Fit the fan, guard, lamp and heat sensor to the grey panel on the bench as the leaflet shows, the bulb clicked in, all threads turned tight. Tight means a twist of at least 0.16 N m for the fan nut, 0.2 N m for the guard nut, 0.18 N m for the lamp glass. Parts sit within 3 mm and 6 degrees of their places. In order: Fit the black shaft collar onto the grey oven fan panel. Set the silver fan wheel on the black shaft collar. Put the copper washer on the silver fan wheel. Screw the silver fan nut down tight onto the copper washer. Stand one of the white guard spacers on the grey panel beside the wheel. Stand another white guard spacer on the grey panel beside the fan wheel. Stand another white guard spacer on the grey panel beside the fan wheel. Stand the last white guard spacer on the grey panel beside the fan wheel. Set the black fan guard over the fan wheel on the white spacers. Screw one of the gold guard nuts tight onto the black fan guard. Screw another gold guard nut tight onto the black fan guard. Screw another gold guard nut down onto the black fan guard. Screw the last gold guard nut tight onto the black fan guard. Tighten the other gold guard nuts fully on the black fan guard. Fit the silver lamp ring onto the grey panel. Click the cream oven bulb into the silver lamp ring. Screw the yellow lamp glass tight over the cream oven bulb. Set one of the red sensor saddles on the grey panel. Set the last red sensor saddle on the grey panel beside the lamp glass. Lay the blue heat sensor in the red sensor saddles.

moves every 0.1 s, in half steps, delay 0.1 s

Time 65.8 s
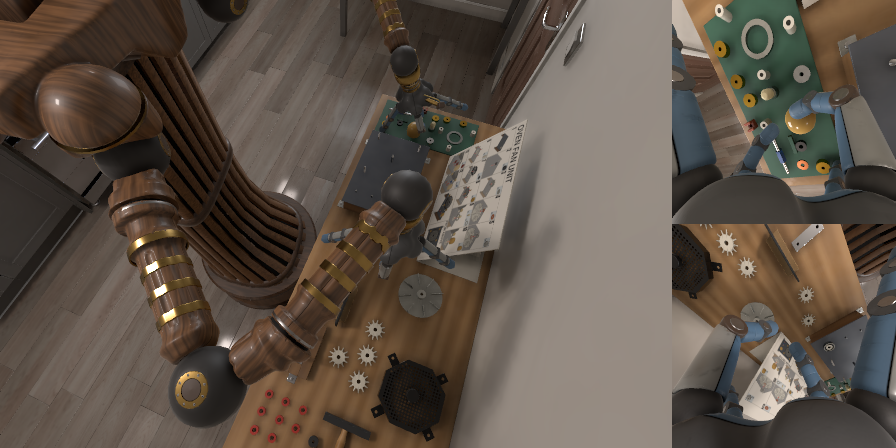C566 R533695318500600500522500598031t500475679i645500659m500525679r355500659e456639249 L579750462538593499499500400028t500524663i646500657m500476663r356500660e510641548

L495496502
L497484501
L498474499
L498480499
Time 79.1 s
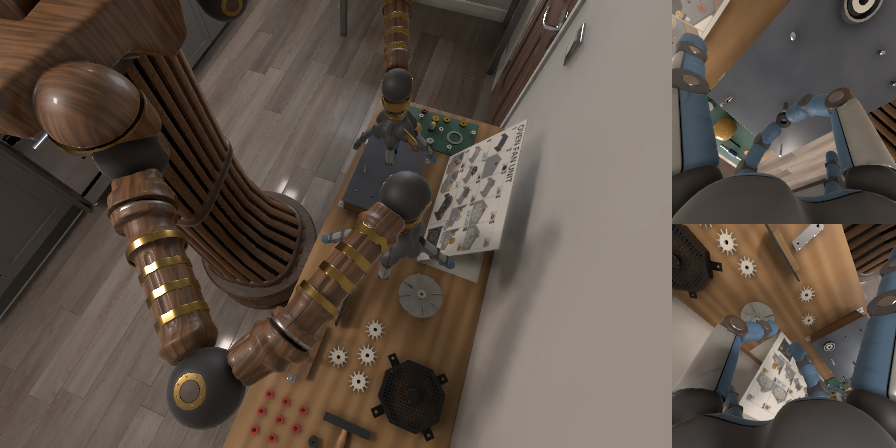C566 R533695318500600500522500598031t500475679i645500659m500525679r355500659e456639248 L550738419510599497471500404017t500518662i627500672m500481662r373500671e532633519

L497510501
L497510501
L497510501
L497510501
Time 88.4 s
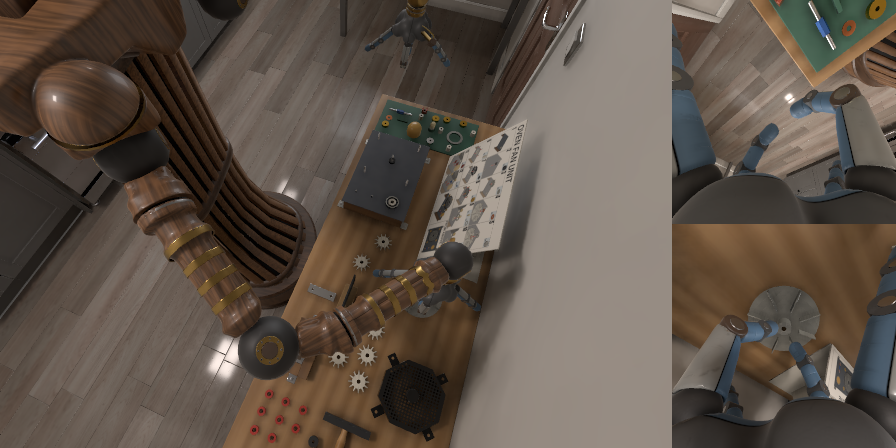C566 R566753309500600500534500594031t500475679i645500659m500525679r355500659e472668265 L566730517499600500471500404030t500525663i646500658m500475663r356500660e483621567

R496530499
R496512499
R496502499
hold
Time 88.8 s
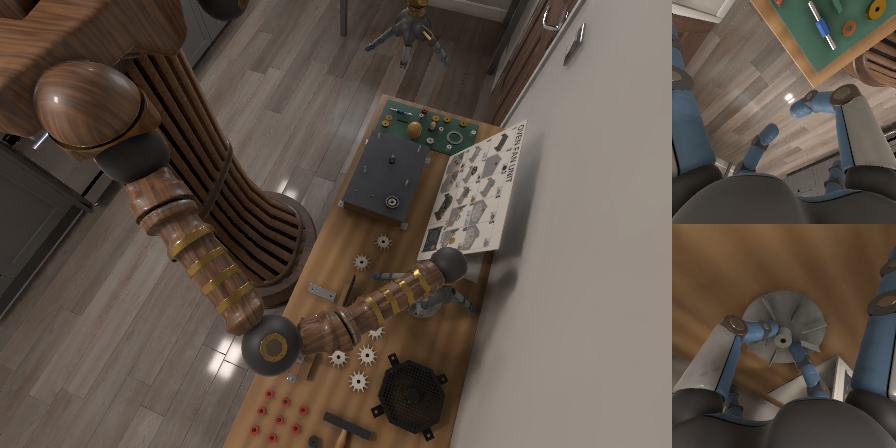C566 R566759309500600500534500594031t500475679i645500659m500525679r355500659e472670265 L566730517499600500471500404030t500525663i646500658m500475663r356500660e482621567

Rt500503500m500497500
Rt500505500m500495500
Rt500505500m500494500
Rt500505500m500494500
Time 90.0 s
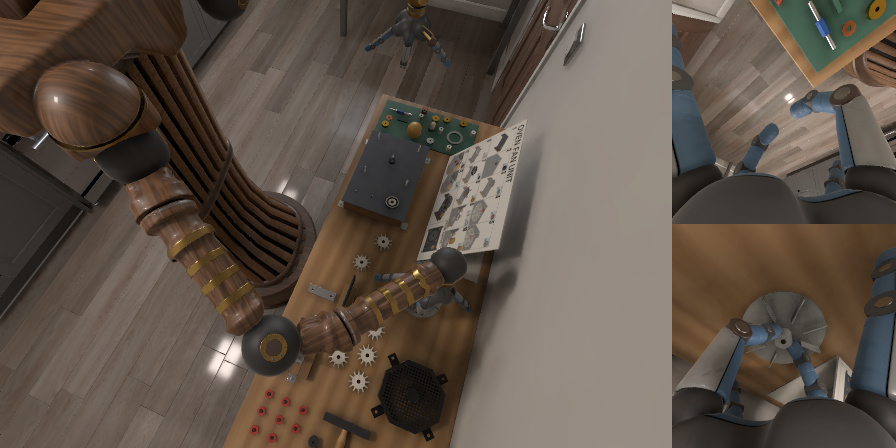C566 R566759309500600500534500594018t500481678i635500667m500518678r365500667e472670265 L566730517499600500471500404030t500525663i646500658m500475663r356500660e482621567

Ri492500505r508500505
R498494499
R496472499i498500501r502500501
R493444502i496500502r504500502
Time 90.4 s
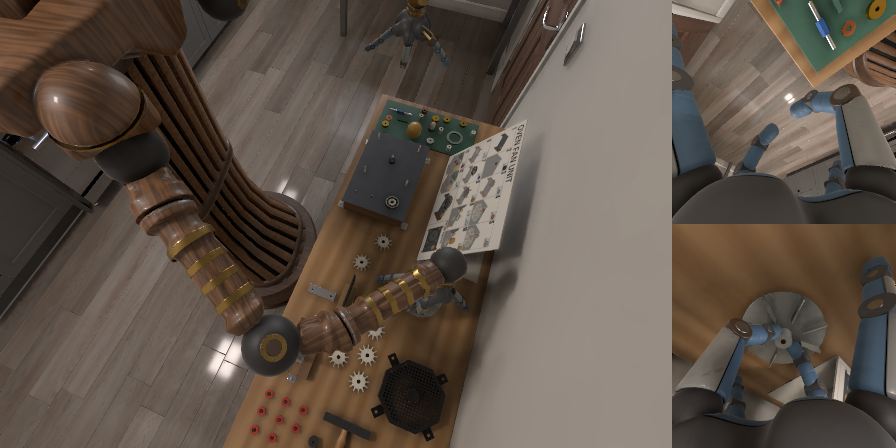C566 R566757309500600500534500594018t500481678i627500672m500518678r373500672e472669265 L566730517499600500471500404030t500525663i646500658m500475663r356500660e482621567

R479416511i495500503r505500503e499460485
R462402528e494456481
R436412546i496500502r504500502e483464477
R417434563
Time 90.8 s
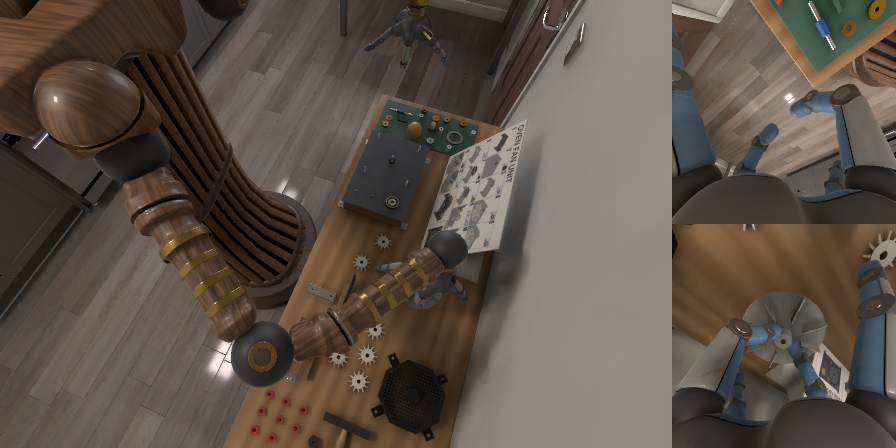C566 R558738315501600500534500594018t500481678i622500675m500518678r378500675e469661259 L566730517499600500471500404030t500525663i646500658m500475663r356500660e482621567

R414450575
R420460588i498500501r502500501 L499498497
R436468602501498503500e529498519
R457476614e554496537
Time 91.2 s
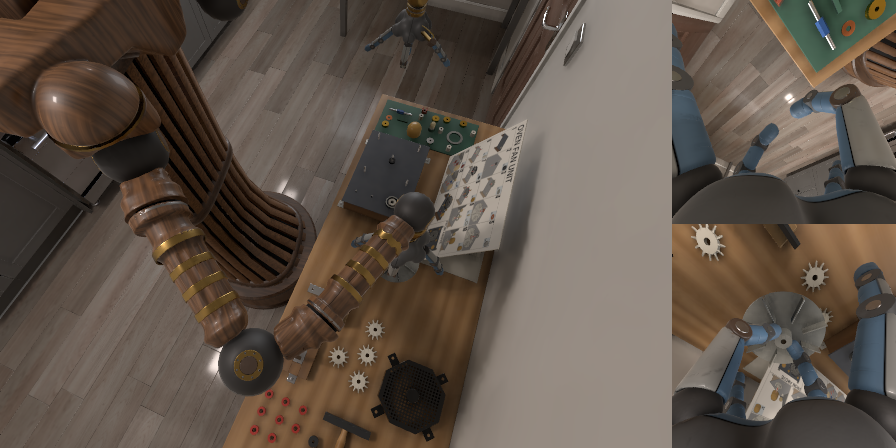C566 R541729334501600499534500594018t500481678i620500676m500518678r380500676e468659259 L566730517499600500471500404030t500525663i646500658m500475663r356500660e483621566

R480482623e571502554
R496488626e581506569
R506494626e584506578
R513498625e581508586
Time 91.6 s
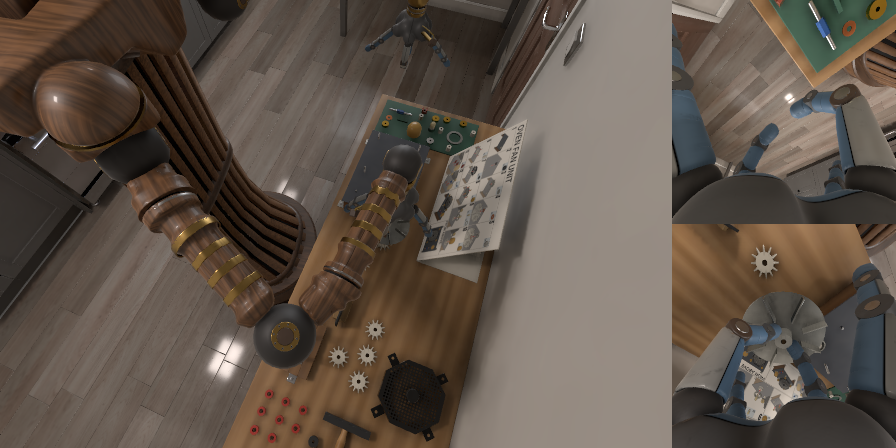C566 R540726357500600499533501594018t500481678i619500676m500518678r381500676e480659268 L567730517499600500471500404030t500525663i646500658m500475663r356500660e483621566

R517498621e578504593
R518498622e573504597
R518498622501498498500e567504602
R518498622e561502606
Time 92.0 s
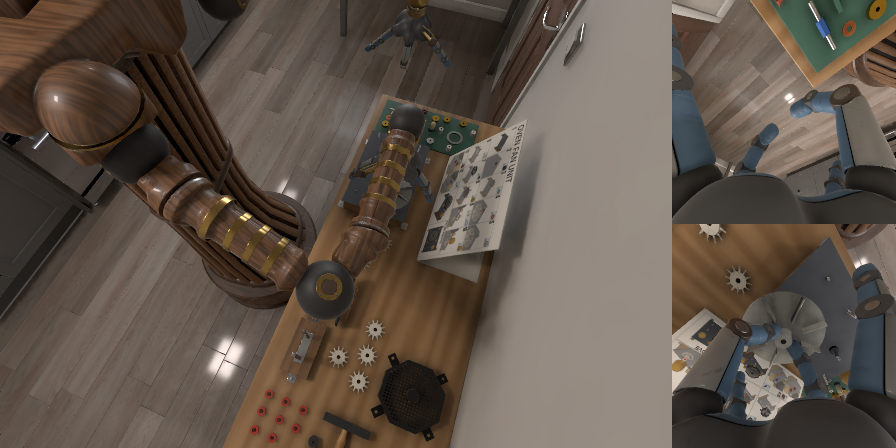C566 R544727385499600499533501594018t500481678i619500676m500518678r381500676e497660288 L566730517499600500471500404030t500525663i646500658m500475663r356500660e483621566

R518498618503498499500e553496603
R517498609e544498600
R515498591e534498587
R511500573
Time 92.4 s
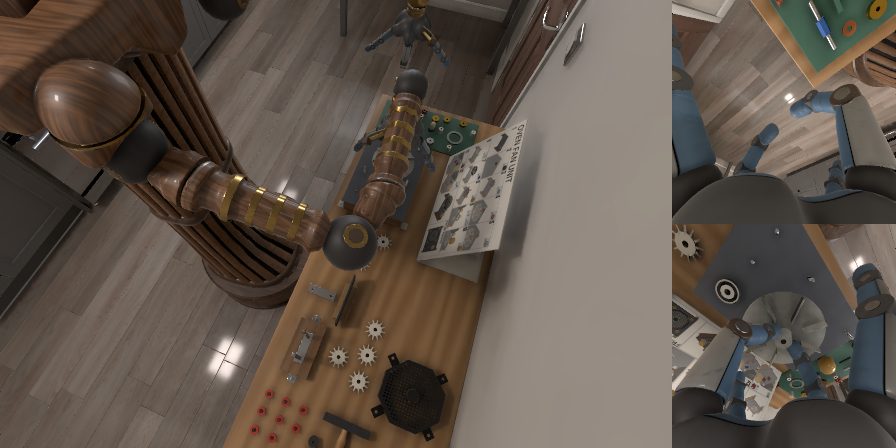C566 R548727413499600499532501595018t500481678i619500676m500518678r381500676e511659315 L566730517499600500471500404030t500525663i646500658m500475663r356500660e483621566

R505508543
R499514519
R499512502
R499504497
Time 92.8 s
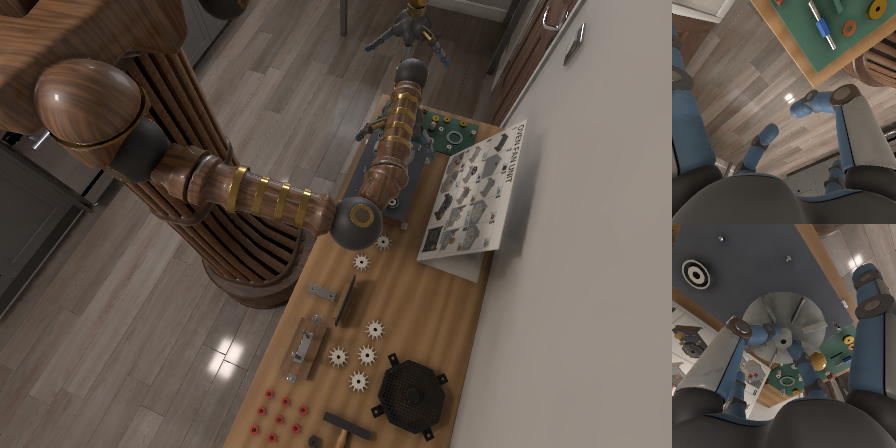C566 R550729419500600500532500595018t500481678i619500676m500518678r381500676e512661321 L566730517499600500471500404030t500525663i646500658m500475663r356500660e483621566

hold
hold
R498498499
R498502499
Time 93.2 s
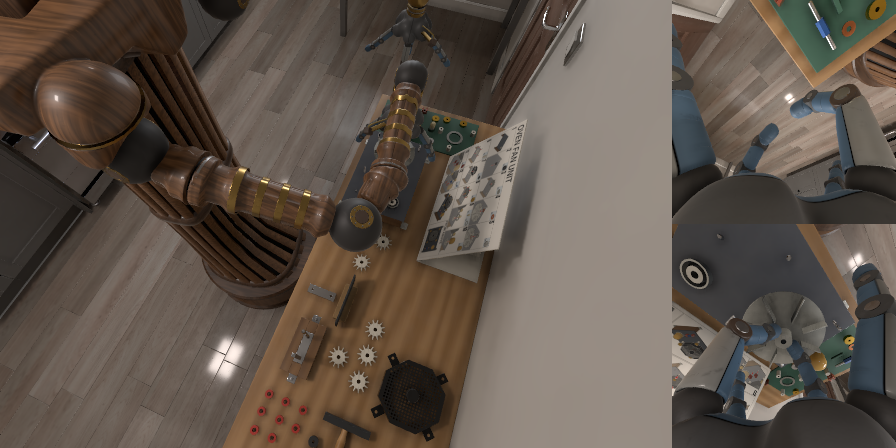C566 R550730419500600500532500595018t500481678i619500676m500518678r381500676e512661321 L566730517499600500471500404030t500525663i646500658m500475663r356500660e483621566

R496506499
R496510499
R496510499
R496508499
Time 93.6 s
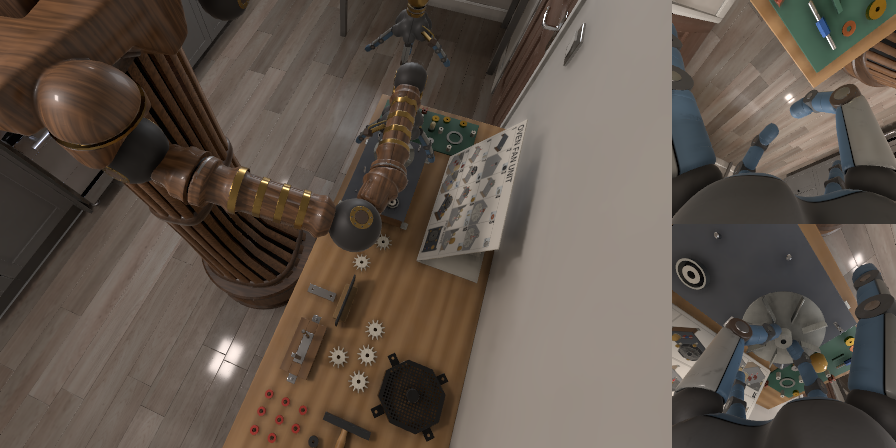C566 R550732419500600500532500595018t500481678i619500676m500518678r381500676e512662321 L566730517499600500471500404030t500525663i646500658m500475663r356500660e483621566

R496508499
R498508499
R498508499
R496508499
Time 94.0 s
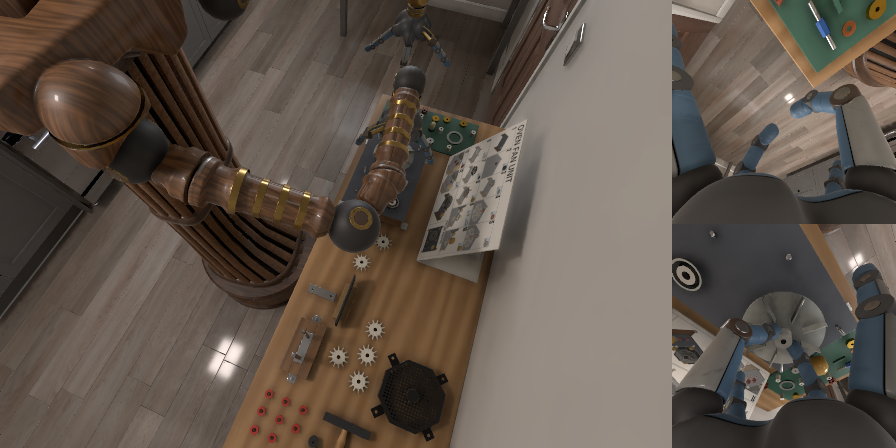C566 R550734419500600500532500595018t500481678i619500676m500518678r381500676e511664322 L566730517499600500471500404030t500525663i646500658m500475663r356500660e483621566

R496510499
R499508497
R499508497
R497508497
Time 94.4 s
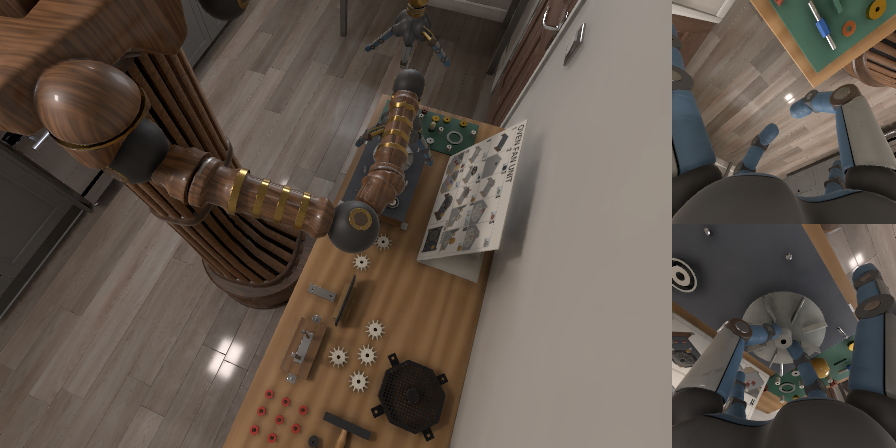C566 R550737419500600500532500595018t500481678i619500676m500518678r381500676e511665322 L566730517499600500471500404030t500525663i646500658m500475663r356500660e483621566

R496510499e502496505
R496510499e502496505
R498508499e500506506
R499508497
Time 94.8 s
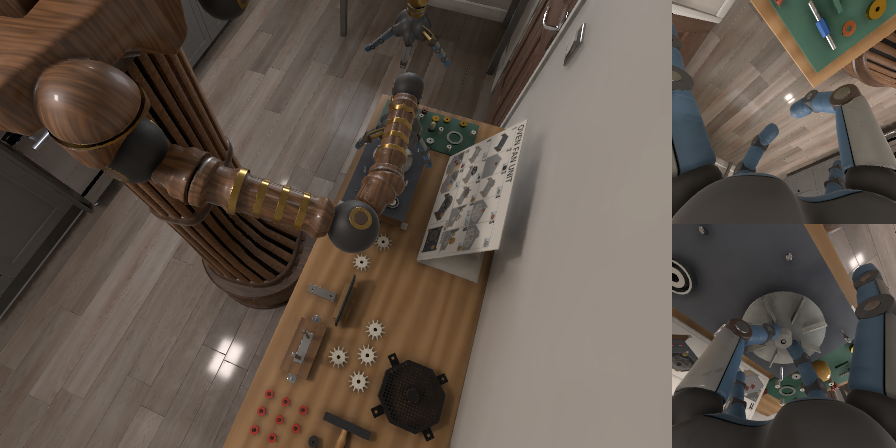C566 R550740419500600500532500595018t500481678i619500676m500518678r381500676e511665322 L566730517499600500471500404030t500525663i646500658m500475663r356500660e483621566

R497508497
R496508499
R496510499
R498508499
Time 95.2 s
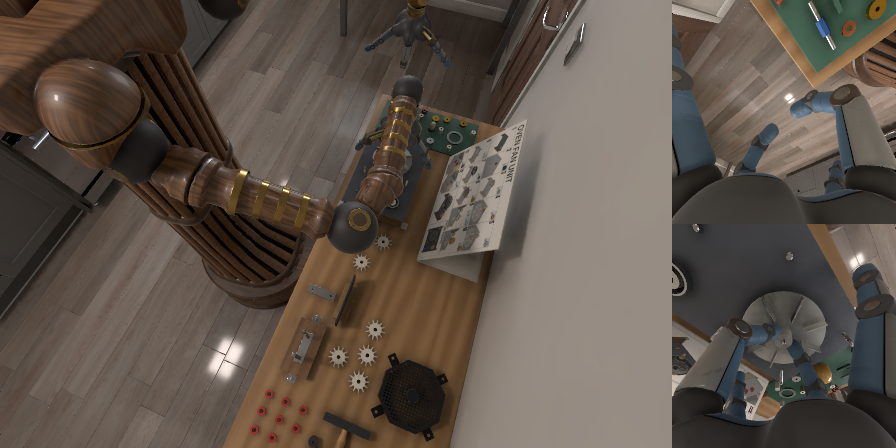C566 R550742419500600500532500595018t500481678i619500676m500518678r381500676e510667322 L566730517499600500471500404030t500525663i646500658m500475663r356500660e483621566

hold
R496498499
hold
hold
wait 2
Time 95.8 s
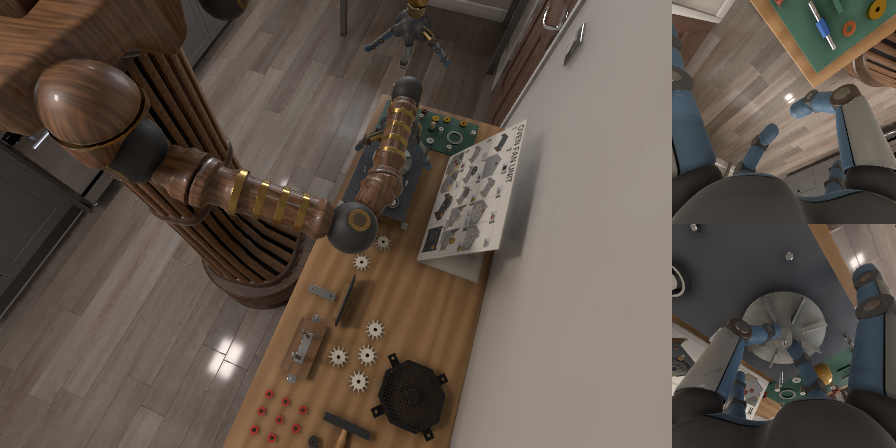C566 R550742419500600500532500595017t500481678i619500676m500518678r381500676e510667322 L566730517499600500471500404030t500525663i646500658m500475663r356500660e483621566

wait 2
Rt500511494m499484491 L490496475500490500500
R499498497t500501499m500498499 L479494447500478500500
Rt500499500m500501500 L470490420500466500500
Rt500498500m500501500 L462490402500454500500
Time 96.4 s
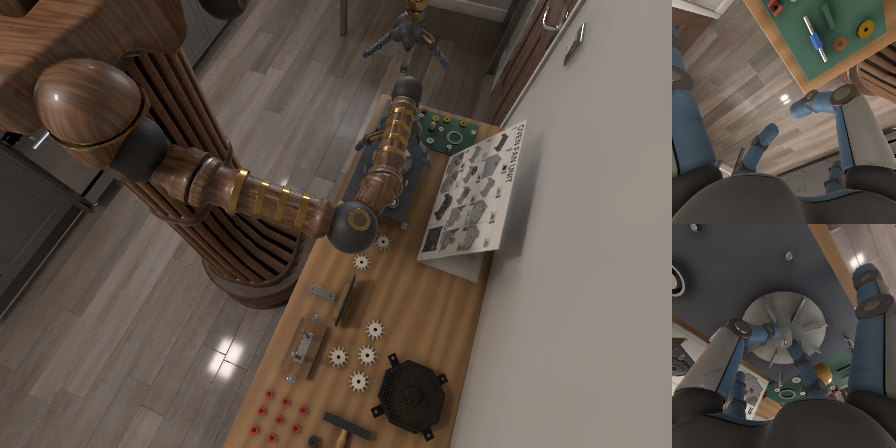C566 R550742419500600500532500595021t500479678i619500676m500520679r381500676e510667322 L563729507499600500486500401030t500525663i646500658m500475663r356500660e485619565

Rt500498500m500501500 L460496391500446500500
Rt500498499m500502499 L460508391500446500500
R498500499t500497500m500503499 L465532404500448500500
Rt500499500 L472556426500450500500
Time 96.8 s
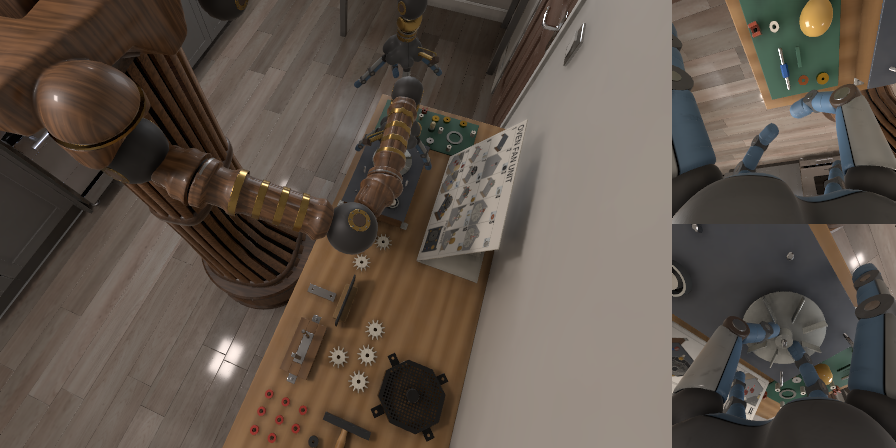C566 R550742419500600500532500595024t500477678i619500676m500522679r381500676e510667322 L556730486500600500522501402030t500525663i646500658m500475663r356500660e493618561

Ri502500499r498500499 L483566455498458499500e531562486
Rt500499500i514500492m500502500r486500492 L489562479498468499500
Ri516500491m500501501r484500491 L492544493500482500500
R496494499t500496501i514500491m500504501r486500491 L495528496
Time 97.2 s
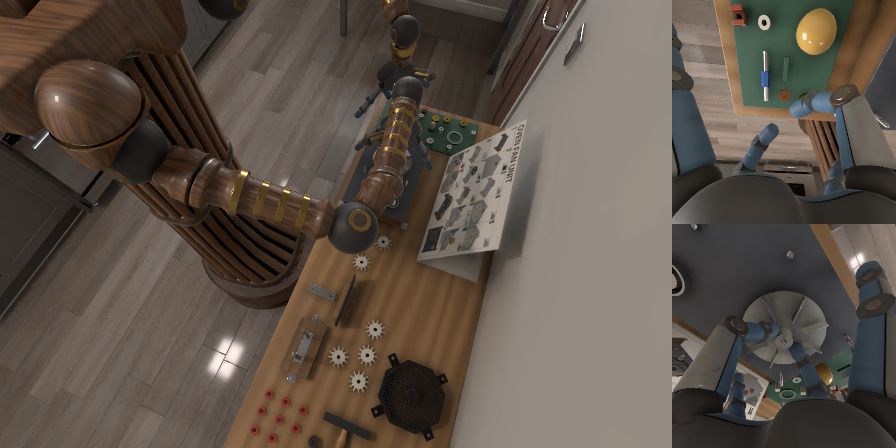C566 R550742419500600500532500595029t500476678i630500670m500524678r370500670e511667322 L553745478499600500549500413030t500525663i646500658m500475663r356500660e500630556

R497472497t500493501i511500492m500507501r490500493 L499512497
R496444492i509500493m500507500r494500495 L499504497
R493420474i509500492r493500494
R489410449t500498500i506500494r495500496e499454457
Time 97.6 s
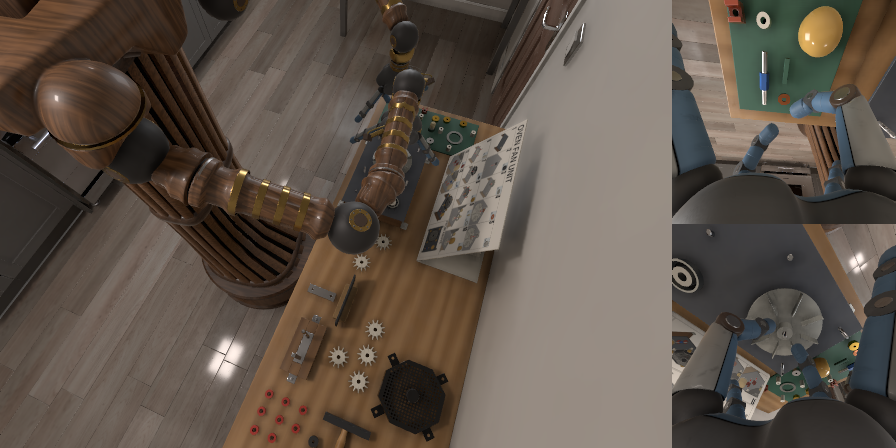C566 R549732417500600500532500595042t500469679i642500661m500531679r363500666e511663319 L553747478499600500549501413030t500525663i646500658m500475663r356500660e501632556

R488424417i504500496r495500496e486460429
R483448391e472476410
R482466378i505500496r495500496e458492401
R483474374i505500496r495500496e451494403
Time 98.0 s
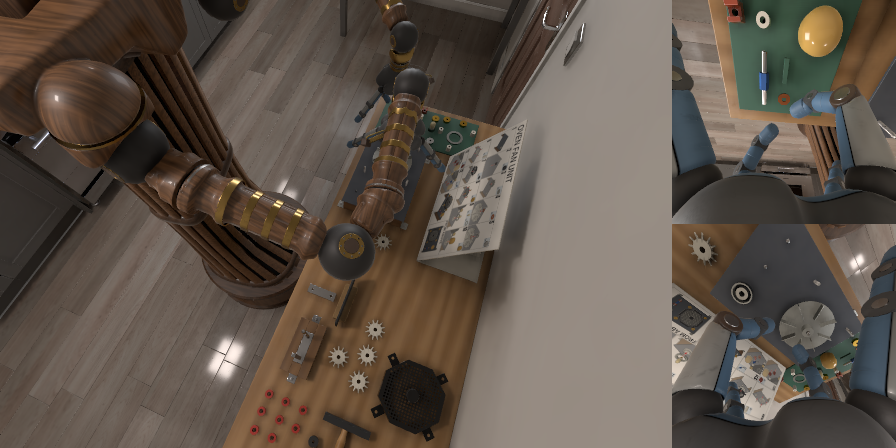C566 R547719396501600500532499595044t500468679i641500662m500532679r359500662e505657300 L553747478500600500549500413030t500525663i646500658m500475663r356500660e501632556

R480478375r495500496e446490405
R480478375i503500497r496500496e441488407
R480478375e437488412
R480478375
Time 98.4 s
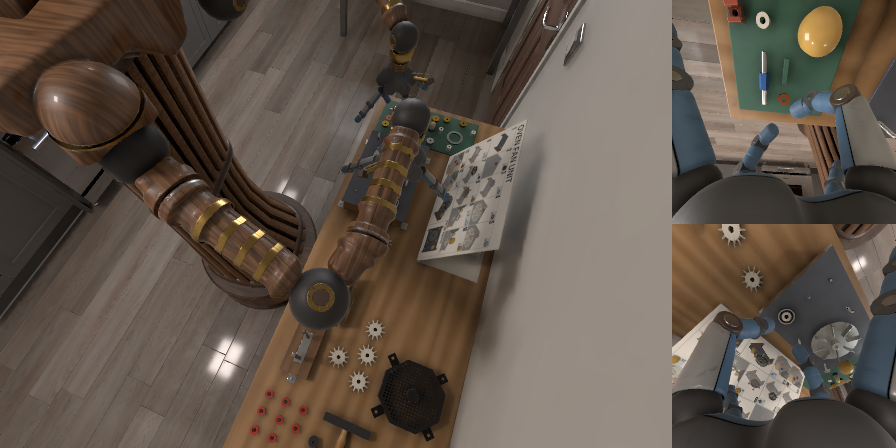C566 R544715372501600501532499595044t500468679i645500658m500532679r355500659e495655283 L553747478500600500549500413030t500525663i646500658m500475663r356500660e501632556

R480478375r499500499
R480478375e425488427
R480478375e425482433
R480476375e422486439
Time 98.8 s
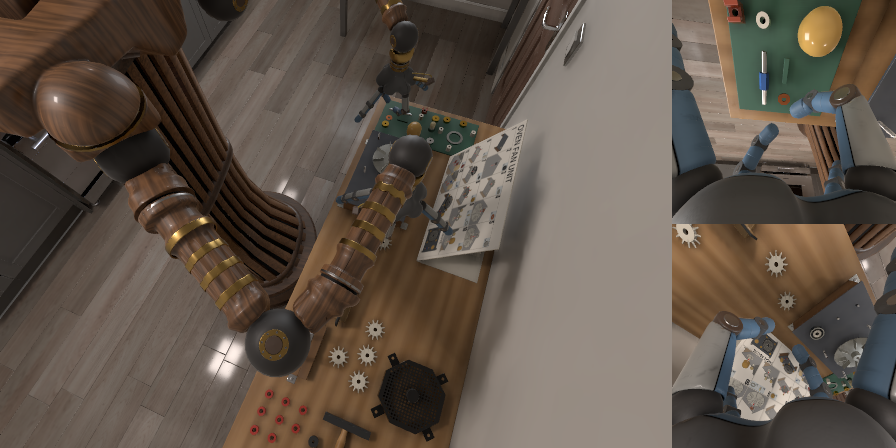C566 R540710345500600501532499595044t500468679i646500658m500532679r354500657e478653265 L553747478500600500549500413030t500525663i646500658m500475663r356500660e501632556

R482476378e424486446
R482478378e426486453
R482478378e424488457
R480476377e425484461
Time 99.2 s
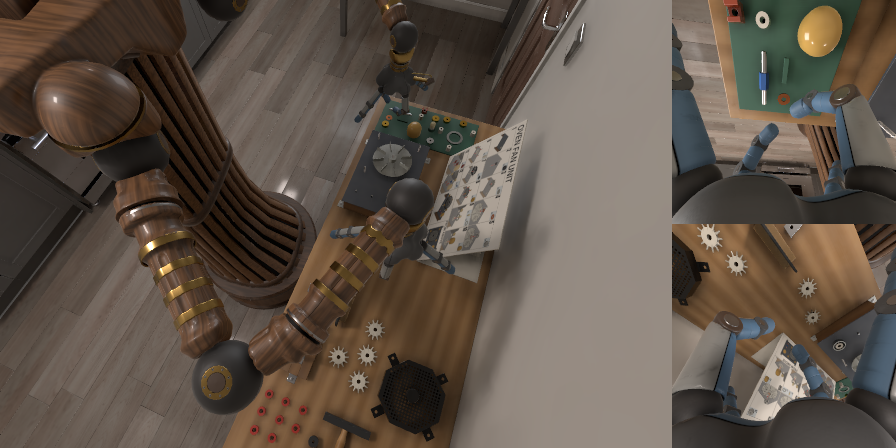C566 R536705315500600501532499595044t500468679i646500658m500532679r354500657e455650249 L553747478500600500549500413030t500525663i646500658m500475663r356500660e501632556

R480476377e429484467
R482478378e437486474
R483480385e444480479
R483480391498500499500e446450480
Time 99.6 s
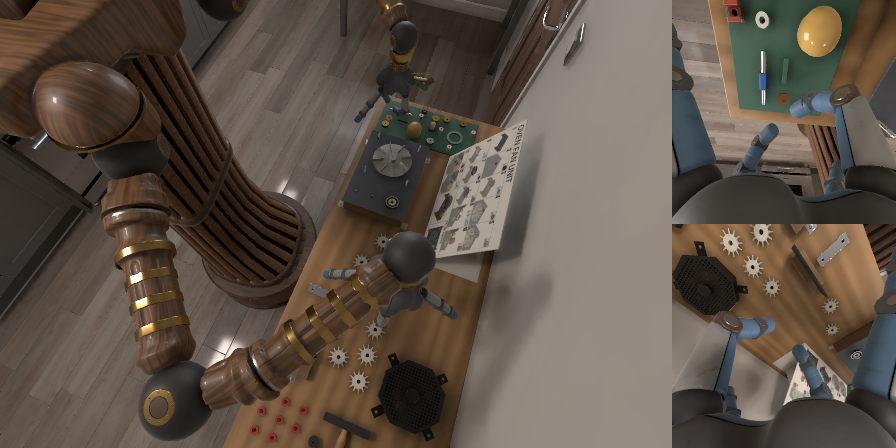C566 R532700288500600501532499595044t500468679i646500658m500532679r354500657e439646243 L553747478500600500549500413030t500525663i646500658m500475663r356500660e501632556

R486482407e459446485
R487488427
R491502456
R496510477
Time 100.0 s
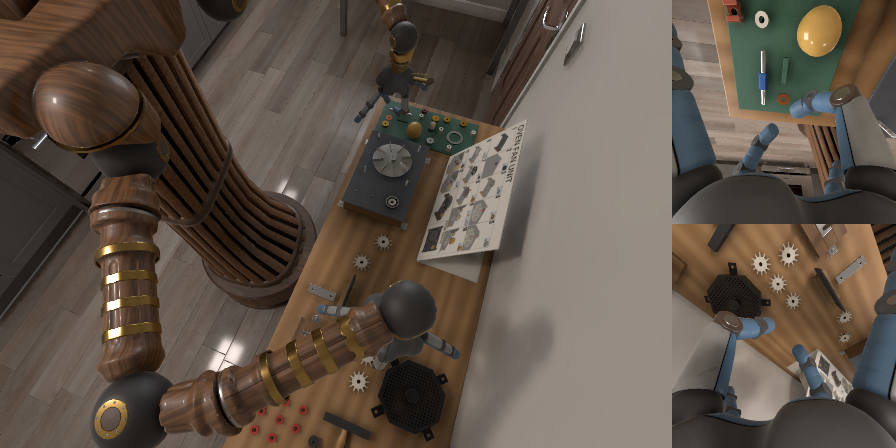C566 R530698273500600501532499595044t500468679i646500657m500532679r354500657e432639240 L553747477500600500549500413030t500525663i646500658m500475663r356500660e501632556

R498512493
R497506501
R497500503
hold
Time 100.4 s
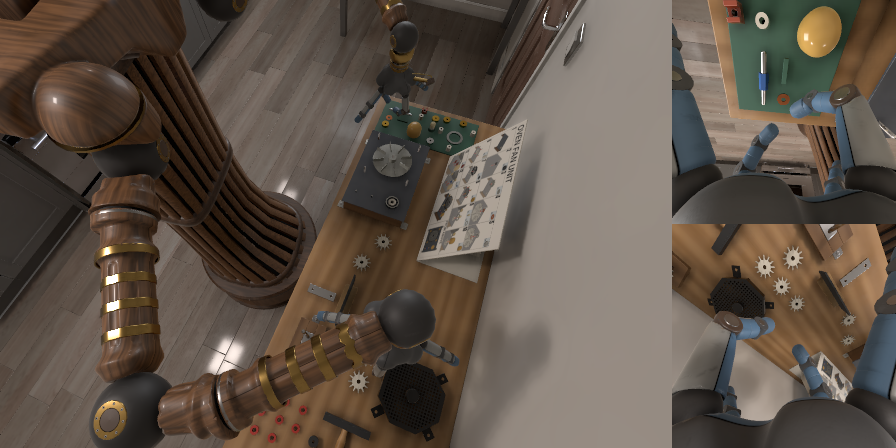C566 R530700271500600500532500595044t500468679i646500657m500532679r354500657e430641240 L553747477500600500549501413030t500525663i646500658m500475663r356500660e501632556

hold
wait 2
R499498502
R499498504
hold
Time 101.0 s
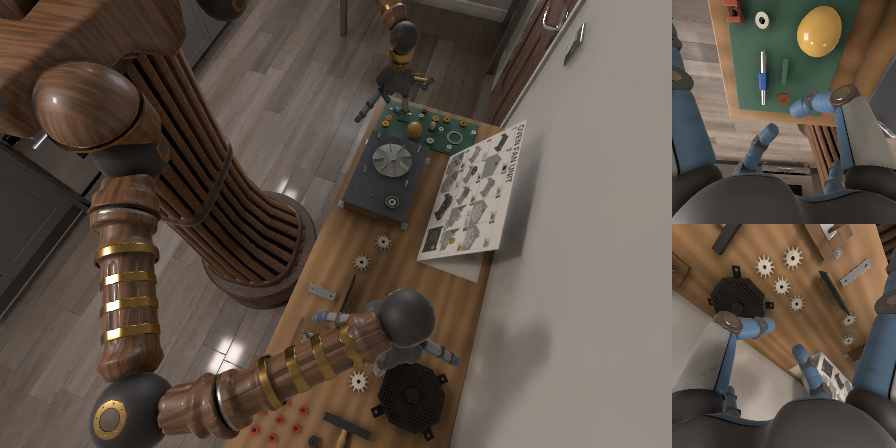C566 R530700271500600500532500595044t500468679i646500657m500532679r354500657e430641240 L553747477500600500549501413030t500525663i646500658m500475663r356500660e501632556

hold
hold
L497522501
L497544503499500497500
L497556503
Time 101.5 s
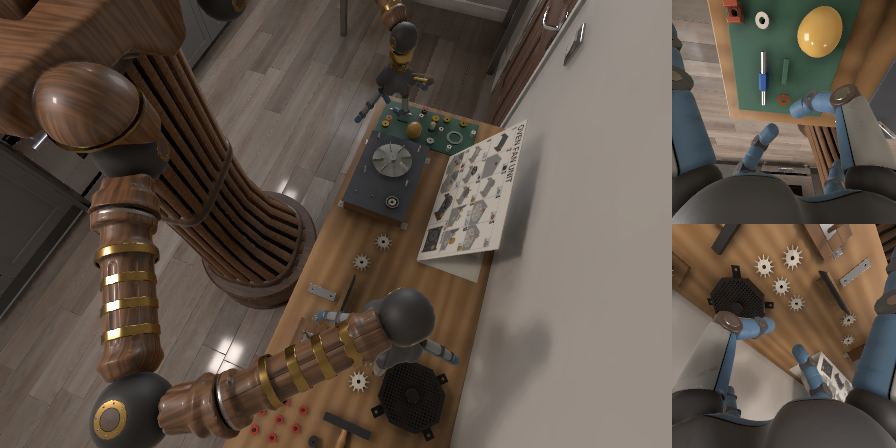C566 R530700271500600500532500595044t500468679i646500657m500532679r354500657e430641240 L553751477500600500549500413030t500525663i646500658m500475663r356500660e501635556

L499558504
L499548502
L497532501
L497516501
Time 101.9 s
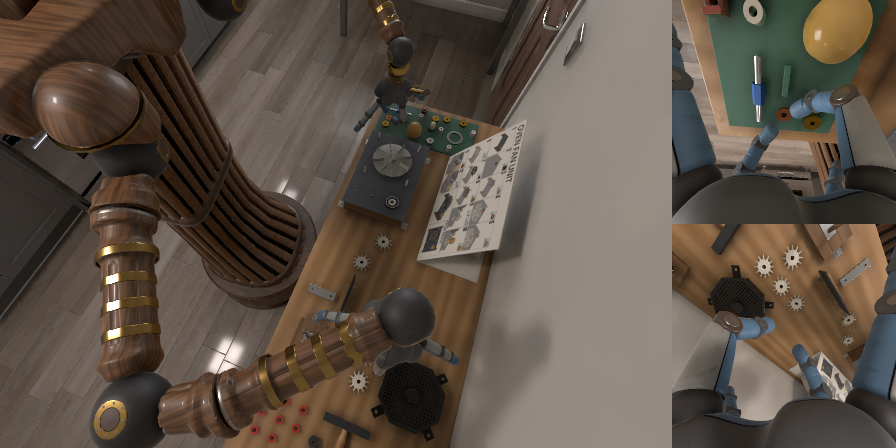C566 R530700271500600500532500595044t500468679i646500657m500532679r354500657e430641240 L553762478500600500549500413030t500525663i646500658m500475663r356500660e502642555

hold
Lt500495500m500505500r498500498
hold
hold
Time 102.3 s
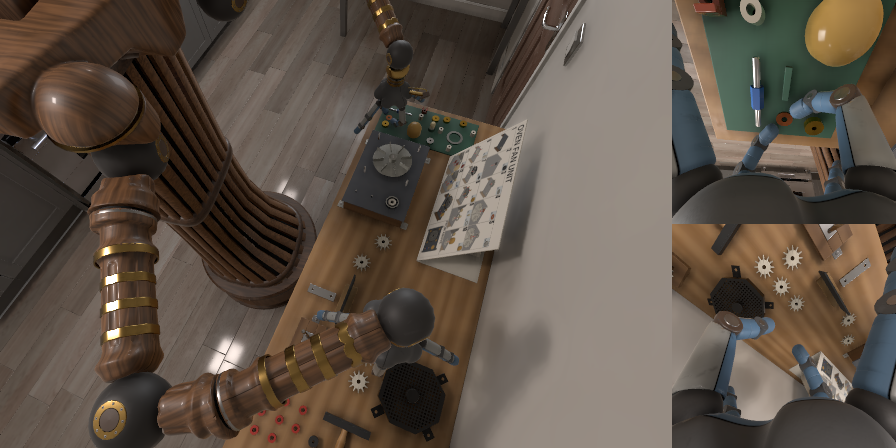C566 R530700271500600500532500595044t500468679i646500657m500532679r354500657e430641240 L553763478501600500549500413029t500524663i646500658m500475662r356500660e502642555

Lt500496500m500504500
Lt500496501m500504501
Lt500496501m500504501
Lt500496501m500504501
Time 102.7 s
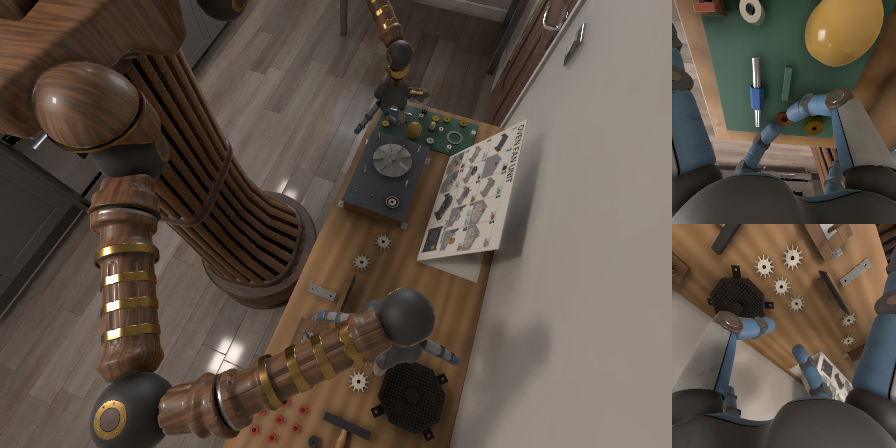C566 R530700271500600500532500595044t500468679i646500657m500532679r354500657e431641240 L553763478501600500549500413017t500518663i646500658m500481662r357500661e502642555

Lt500499499m500502499
Lt500497497i496500504m500505496r499500499
Li492500506r502500502
Lt500496498m499506497r504500503
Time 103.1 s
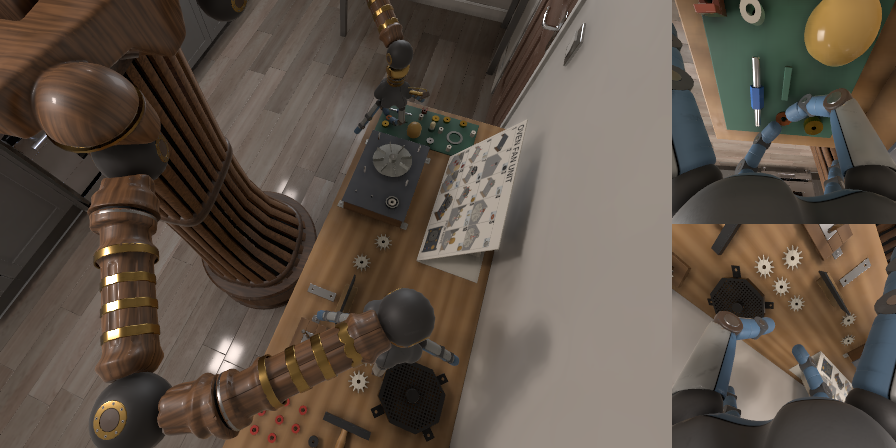C566 R530700271500600500532500595044t500468679i646500657m500532679r354500657e431641240 L553763478501600500549500413017t500517663i646500658m500481663r358500661e502642555

Lt500496498i493500506r504500503
Lt500495497i492500506m499507496r505500504
Li492500506m499508496r508500506
Lt500494497i492500505m499509495r508500506
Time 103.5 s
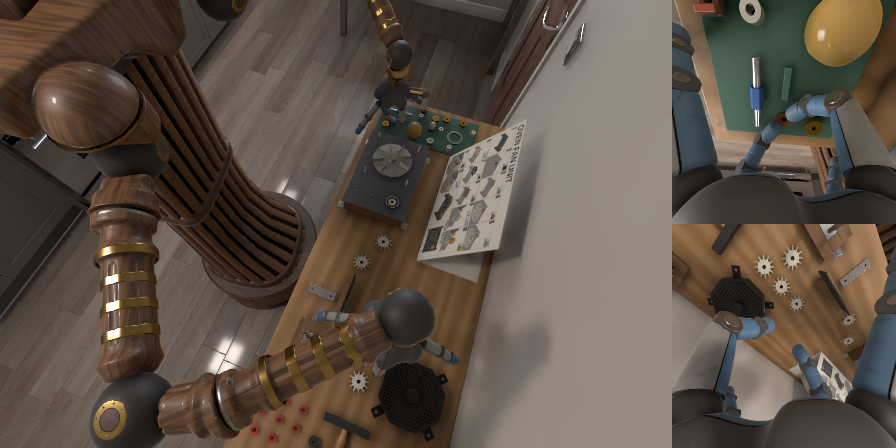C566 R530700271500600500532500595044t500468679i646500657m500532679r354500657e431641240 L553763478501600500549500413017t500517663i635500667m501481662r363500665e502642555

L497488501i492500505r505500504
L497464501i492500505r504500502
L497434490t500495496i492500505r502500501
L496408475500498500500
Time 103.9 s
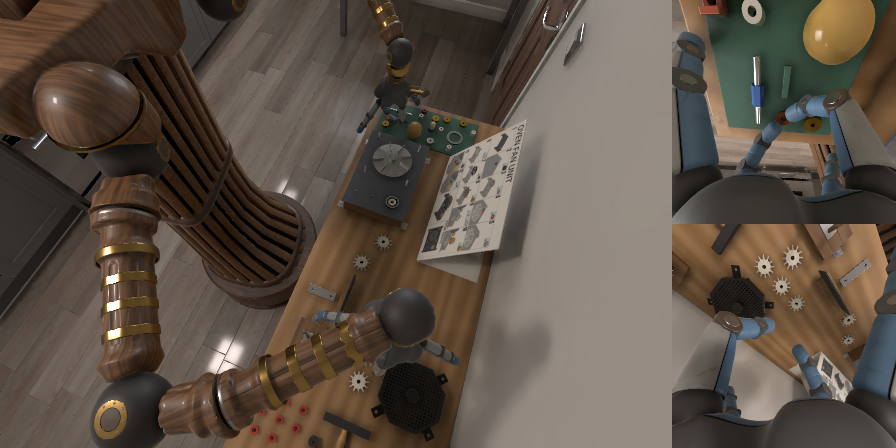C566 R530700271500600500532500595044t500468679i646500657m500532679r354500657e431641240 L553758478501600500549500413015t500517663i625500673m500482663r372500672e502637556

L495408451
R498500499 L493424423500496500500
L493446399
L494464389500496500500e569504434
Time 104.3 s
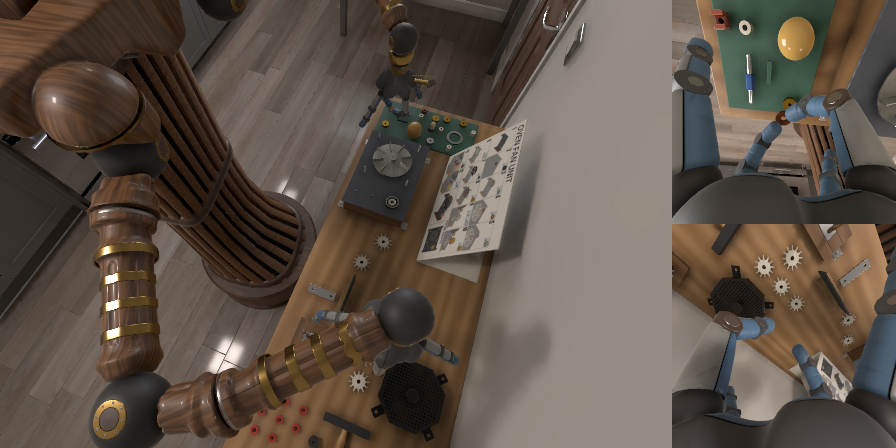C566 R530700271500600500532500595044t500468679i646500657m500532679r354500657e431641240 L552740465501600500551499414015t500517663i621500675m500482663r376500674e509629549

L492474384
L490478383499498502500
L490478390499496502500
L490478394
